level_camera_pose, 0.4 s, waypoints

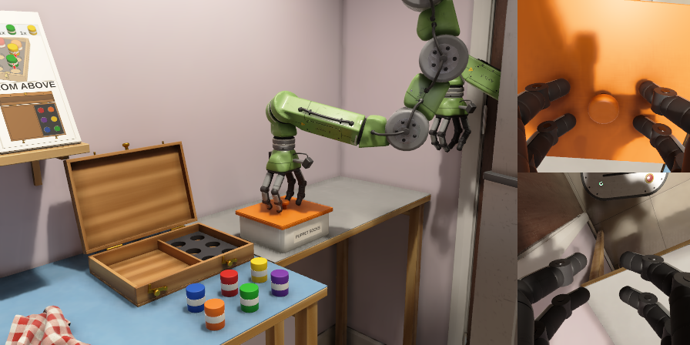R 577 272 1405, 0 100 0, -94 0 -33, 29, tips 18 -22 147, 18 22 146, -18 23 146, -18 -22 146. L 58 376 1200, -1 100 2, -69 1 -72, 61, tips 18 39 146, 18 -38 147, -18 -35 147, -18 37 147. Base. Camera 473, -1 24 97, 100 3 0
R644568601500600500406500467029t500500500i500500500m500500500r500500500 L515594550499600502431501428061t500500500i500500500m500500500r500500500 B500500500

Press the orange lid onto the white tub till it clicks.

L512581551499600502430501429050t500494500i500505500m500501500r500496500
